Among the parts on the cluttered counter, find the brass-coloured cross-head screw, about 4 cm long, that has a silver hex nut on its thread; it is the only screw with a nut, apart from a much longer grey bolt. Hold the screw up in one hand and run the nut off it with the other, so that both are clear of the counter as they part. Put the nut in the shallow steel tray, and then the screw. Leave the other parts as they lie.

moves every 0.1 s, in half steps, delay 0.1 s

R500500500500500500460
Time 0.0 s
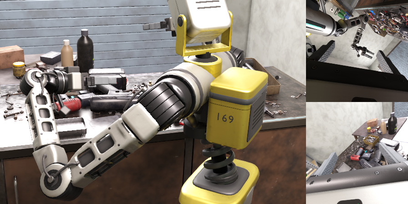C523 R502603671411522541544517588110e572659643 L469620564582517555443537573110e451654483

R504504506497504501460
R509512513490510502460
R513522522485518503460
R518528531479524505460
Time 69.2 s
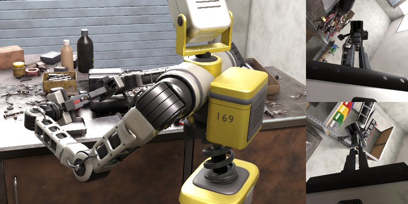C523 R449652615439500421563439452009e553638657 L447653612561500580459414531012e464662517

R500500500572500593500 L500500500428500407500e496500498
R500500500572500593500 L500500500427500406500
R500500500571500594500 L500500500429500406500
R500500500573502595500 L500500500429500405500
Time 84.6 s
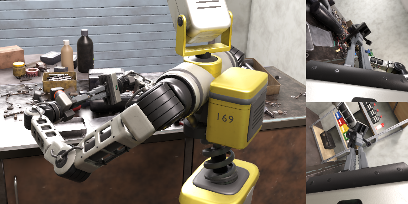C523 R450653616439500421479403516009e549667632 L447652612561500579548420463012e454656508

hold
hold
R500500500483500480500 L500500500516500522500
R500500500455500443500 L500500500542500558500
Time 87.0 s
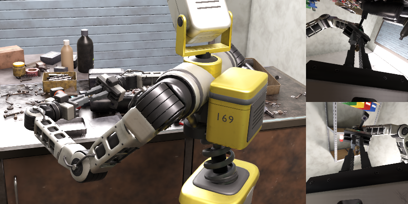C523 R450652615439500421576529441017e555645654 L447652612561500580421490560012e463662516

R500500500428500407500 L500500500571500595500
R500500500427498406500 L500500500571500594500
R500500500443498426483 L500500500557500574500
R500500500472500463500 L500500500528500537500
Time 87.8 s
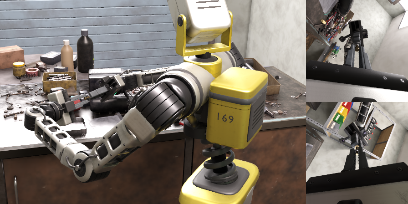C523 R450652616439499421556429457009e554638657 L447653612561500580469408523012e464662517

R500500500565500585500 L500500500435500415500
R500502500571500594500 L500500500429500406500
R500500500571500595500 L500500500429500405500
R500500500572500593500 L500500500428500407500
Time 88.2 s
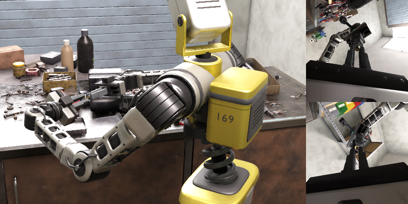C523 R450652616439500421579500439009e555645654 L447653612561500580427461556012e463662517

R500500500572502593500 L500500500427500405500
R500500500571502595500 L500500500427500405500e496498498
R500500500573500595500 L500500500429500406500
R500500500573500594500 L500500500428500407500
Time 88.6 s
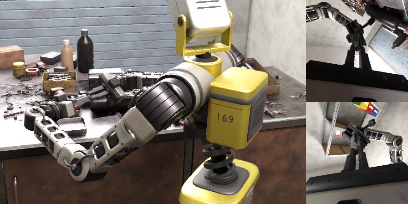C523 R450652616439499421557569455009e555649651 L447652612561500580426536557012e462662516

R498500499572500593500 L500500500427500406500
R500500500571500594500 L500500500427500405500
R500500500571500594500 L500500500429500406500e495498497
R500500500571500595500 L500500500429502405500
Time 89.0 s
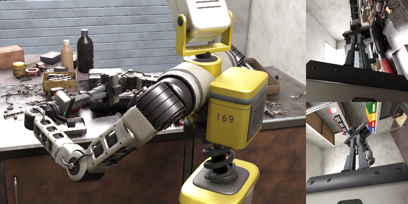C523 R450652616439500420495600504009e554655647 L447652612560500580474595520012e461661514

R500500500571500594500 L500500500427502406500
R500500500571502594500 L500500500427500406500
R500500500573502595500 L500500500427500406500
R500500500573500595500 L500500500429500406500
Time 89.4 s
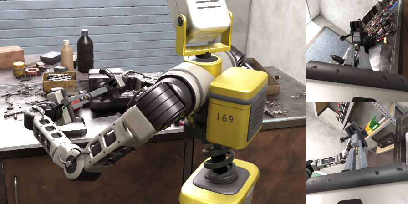C523 R450653616439500421432551553009e553661641 L447652612561500580548580463012e458659512

R500500500572500593500 L500502500429500406500e494496495
R498500499572500593500 L500502500427500406500
R498498499571500594500 L500500500427500406500
R500498500571500595500 L500500500429500405500
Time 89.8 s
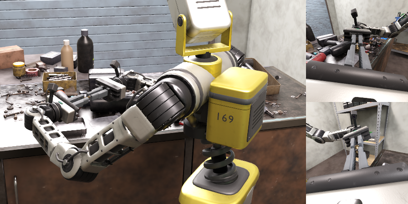C523 R450653616439500421423477559009e551664637 L447652612561500580579516440012e457659511

R501500498571500594500 L500502500429500406500
R500498500573500595500 L500500500427500405500e490492493
R500498500557500574500 L500500500443500426500
R500500500528500537500 L500500500472500463500
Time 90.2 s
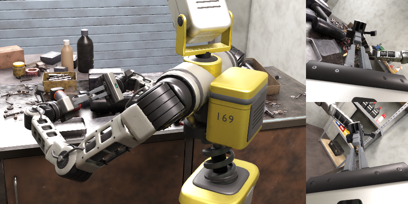C523 R450652616439500421471407522009e549667632 L447652612561500580555428458012e454656509

hold
hold
hold
R500498500500500500510
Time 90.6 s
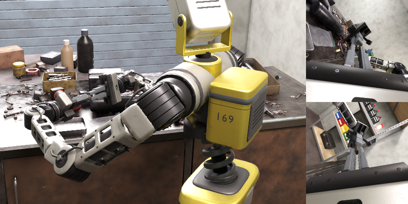C523 R450653616439500421480403515009e549667632 L447652612561500579548420463012e454656508

R500500500500500500508
R500500500
hold
R500500500483500480500 L500500500516500522500
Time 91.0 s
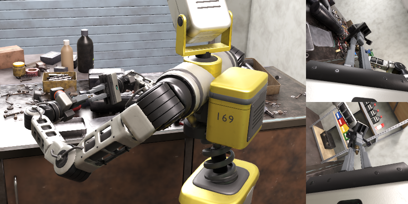C523 R450652616439500421480403515017e549667632 L447652612561500579548421463012e454656508

R500500500455500443500 L500500500544500559500
R500500500435500415500 L500500500565500585500
R500500500428500407500 L500500500570500592500
R500500500428500407500 L500500500572500593500
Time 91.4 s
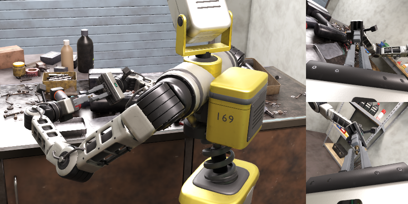C523 R450652616439500421442432545017e550666634 L447653612561500580575465443012e455657509

R500500500429500406500 L500500500571500594500e516512513
R500500500427500405500 L500500500571500595500
R500500500427500406500 L502500501573500595500
R500500500428500407500 L500500500573500595500
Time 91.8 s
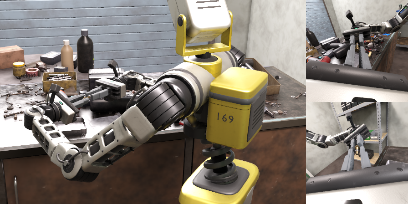C523 R450652616439500421423523559017e552662640 L447653612561500579564559451012e458659512

R500500500429500406500 L500500500572500593500
R500500500429500406500 L500500500572500593500
R500500500427500406500 L500500500571500595500
R500500500427500406500 L500500500573500595500
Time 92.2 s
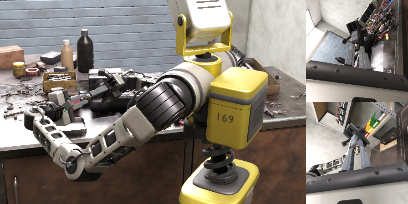C523 R450652616439500421457584533017e554658644 L447652612561500579515598489012e459660513

R500500500429500406500 L500500500573500595500e512508513
R502500501429500405500 L500500500572500593500
R502500501428500407500 L502500501572500593500
R500500500428500407500 L500500500573500595500
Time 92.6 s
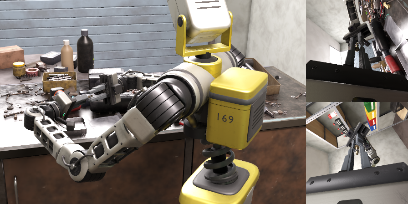C523 R450653616439500421523596482017e555653649 L447653612561500579450577538012e461661515

R500500500427498405500 L500500500573500595500
R499500502427498405500 L500500500571500594500
R500500500429500406500 L500500500571500594500
R500500500428500407500 L500498500573500595500e510502512
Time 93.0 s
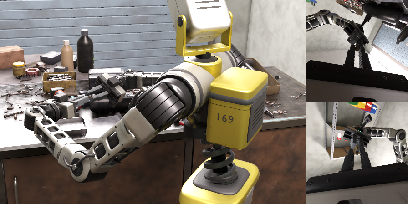C523 R450653616439500421573539444017e555647653 L447653612560500580420501560012e462662516

R500500500428500407500 L500500500573500595500
R500500500429500406500 L502500501572500593500
R500500500429500405500 L500500500571502595500
R500500500443500426483 L500500500557502574500
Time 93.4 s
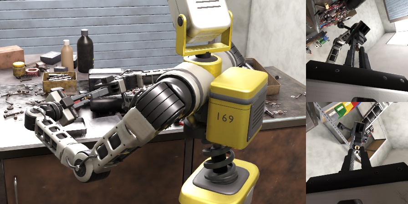C523 R450652616439500421566445449017e554640657 L447653612561500579455417534012e464662518

R500500500472500463500 L499500502528500537500
L500500500
hold
R500500500516500522500 L500500500484500478500
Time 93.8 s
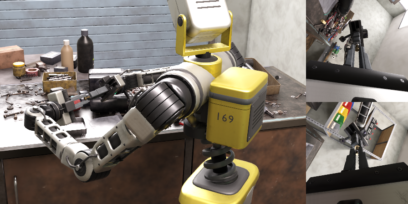C523 R450652616439500421556429457009e554638657 L447652612561500579470408523012e464662518

R500500500544500559500 L499500502456500441500
R500500500565500585500 L500500500435500415500e498500499
R500500500572500593500 L498500499428500407500
R500500500571500594500 L500500500428500407500
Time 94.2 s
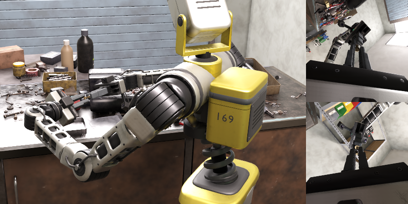C523 R450652616439500421577478441009e555641656 L447652612561500579435442550012e464662517

R500500500571500594500e503534481 L500500500428500407500
R500500500573500594500 L500500500427500406500
R500500500573502594500 L500500500427500405500
R500500500571500595500 L500500500429500405500e497498496
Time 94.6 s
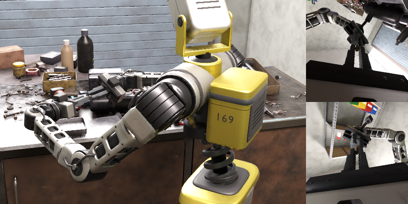C523 R450652616439500421557569456009e555649651 L447652612561500579426536557012e462662516

R500502500571500594500 L500500500428500407500
R500500500572500593500 L500500500427500406500
R500500500572500593500 L500500500427500405500
R500500500573500595500 L500500500429500406500e496498495
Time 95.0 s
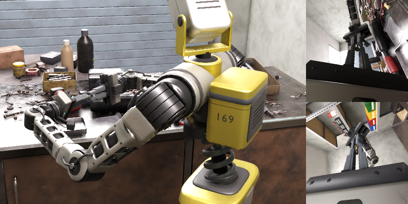C523 R450652616439500420495600504009e554655647 L447652612561500580474594520012e461661514

R500500500571500594500 L500500500427500406500
R500500500571500594500 L500500500427500406500
R500500500571502594500 L500500500428500407500
R500500500571502594500 L500502500429500406500
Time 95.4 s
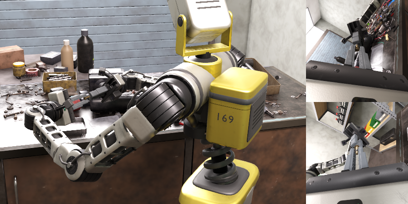C523 R450652616439500420441568544009e553659643 L447652612560500580533591475012e460660513

R500498500573500594500 L500500500427500405500e494496495
R498500499573500594500 L500500500427500405500
R500498500571500594500 L500500500428500407500
R500500500571500595500 L500502500428502407500
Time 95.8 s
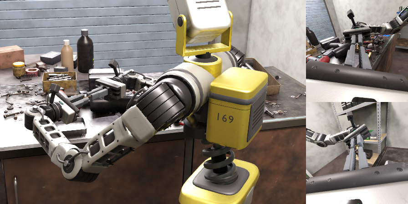C523 R450653616439500421423477559009e551664637 L447652612560500580579516440012e457659511

R500500500571500594500 L500500500427502405500
R501500498571500595500 L501502498427500405500
R498498499573500595500 L499500497428500407500e491494491
R498498499557500574500 L500500500443500426500
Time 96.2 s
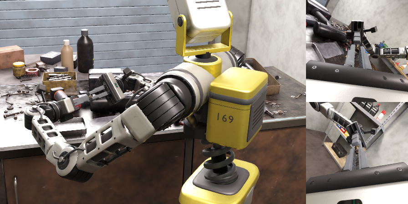C523 R450653616439500421465410527009e549667633 L447652612561500579560435454012e454657509

R500500500528500537500 L499500502472500463500
R500500500
L500500500
hold
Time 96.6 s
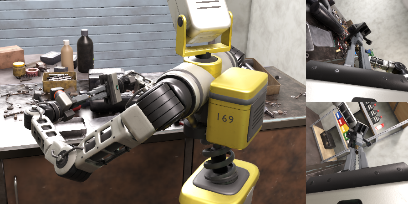C523 R450653616439500421480403515009e549667632 L447652612561500579549421463012e454656509

R500500500498500499510
R500500500500500500508
hold
hold
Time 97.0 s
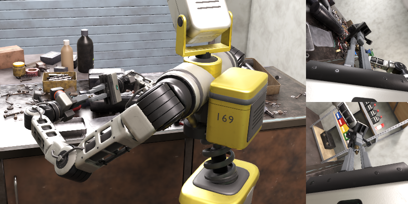C523 R450653616439500421480403515017e549667632 L447653612561500579549421463012e454656509

R500500500483500480500 L500500500515500519500
R500500500455500443500 L500500500543500556500
R500500500435500415500 L500500500565500585500
R502500501428500407500 L500500500571500594500
